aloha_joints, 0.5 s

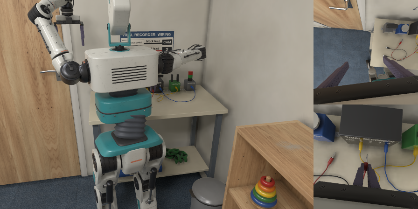R joints 100 73 -111 119 73 -72 65, 440 -355 69, 24 -7 -97, -28 -96 0, 13. L joints 145 18 -128 65 -39 101 -147, 483 174 422, 0 0 -100, 0 -100 0, 128. Torso joints 386. Base. Camera -1088 358 701, 82 -40 -41, -43 -90 2
[2.526, 0.322, -2.238, 1.131, -0.675, 1.760, -2.560, 1.00, 1.737, 1.274, -1.937, 2.069, 1.282, -1.249, 1.133, 0.10, 0.386, 0.000, 0.000, 0.000]

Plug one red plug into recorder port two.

[2.526, 0.322, -2.238, 1.131, -0.676, 1.760, -2.560, 1.00, 1.690, 1.264, -1.948, 1.965, 1.270, -1.165, 1.007, 0.00, 0.386, 0.000, 0.000, 0.000]
